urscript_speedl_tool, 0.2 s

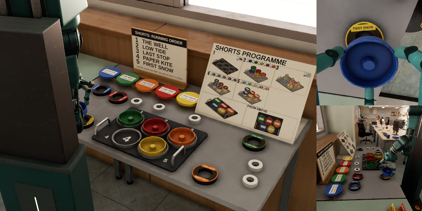R -358 873 1399, 0 100 0, -77 0 -63, 93, tips 0 -54 152, 47 27 152, -48 28 153. Base. Camera 954, -1 53 85, 100 2 0

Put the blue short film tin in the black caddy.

speedl(in_tool([0.243, -0.093, -0.028, 0.01, 0.01, 0.50]), a=5)
rq_move(121)
set_thumb([0.000, 0.000, 0.000])
set_index([0.000, 0.000, 0.000])
set_middle([0.000, 0.000, 0.000])
set_base([0.000, 0.000, 0.00])
